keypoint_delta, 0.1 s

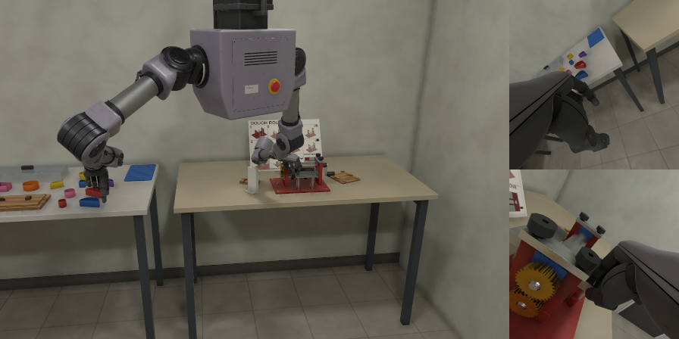R 198 721 1956, 30 95 7, 94 -30 15, 1, tips 15 39 124, 21 55 126, 5 54 125, -12 43 55, -28 40 51. L -533 590 1366, 0 100 0, 31 0 -95, 32, tips 15 -14 124, 23 -79 126, 5 -44 74, -11 -40 66, -27 -37 59. Base. Camera 822, 0 34 94, 100 0 0

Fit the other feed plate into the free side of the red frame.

R500500500504498501496500500t500500499i500501500m500499500r500500500l500500500 L500500500t500501500i500500500m500500500r500500500l500500500 B500500500
